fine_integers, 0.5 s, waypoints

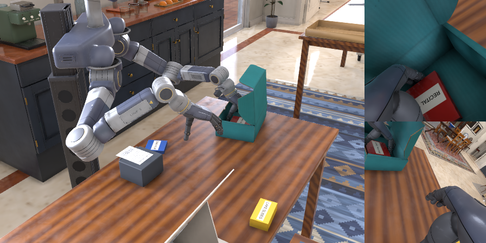R 417 -379 922, 10 3 -99, 96 26 10, 96, tips 15 -12 123, 21 106 124, 4 106 125, -12 107 122, -28 104 102. L 620 -57 777, 0 0 -100, -90 43 0, 96, tips 15 15 121, 21 -105 125, 4 -109 124, -13 -110 120, -29 -108 100. Base. Camera 319 -1532 1596, 2 88 -48, 100 -4 -3
41689,-37910,92181,18750,24407,1263,9600,1509,-1243,12294,2105,10597,12408,423,10639,12537,-1230,10665,12192,-2826,10403,10244,62030,-5726,77692,-16814,26524,-32,9600,1492,1498,12124,2063,-10453,12453,381,-10915,12391,-1306,-10970,12029,-2850,-10765,10011,0,0,0

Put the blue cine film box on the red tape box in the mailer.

41676,-37910,92187,18750,24407,1261,9600,1481,-1265,12286,2101,10693,12408,402,10584,12562,-1226,10604,12226,-2795,10388,10238,61712,-5527,83416,-16566,26150,-1070,9600,1498,1510,12119,2074,-10935,12272,382,-10920,12385,-1298,-11027,12021,-2843,-10648,10023,3,3,-1
